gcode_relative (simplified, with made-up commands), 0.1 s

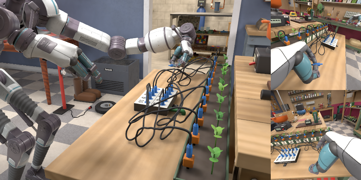R 702 -296 196, 17 63 -76, 97 -25 1, 50, tips 21 9 154, 21 106 155, 9 55 93. L 825 343 62, -45 -45 -77, -71 71 0, 0, tips 25 -41 134, 27 -68 135, 9 -56 78. Base. Camera 1084 -857 409, -35 86 -37, 93 37 0

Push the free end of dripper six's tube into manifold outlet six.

T1 G91 G1 X0.0 Y0.0 Z0.0 A0.0 B0.0 C0.0 S50.0
T2 G91 G1 X-7.2 Y-14.7 Z8.2 A0.0 B-0.2 C-0.2 S0.5
T2 M100 (thumb) 0.1 -1.5 -1.0
T2 M100 (index) 0.0 1.1 -1.1
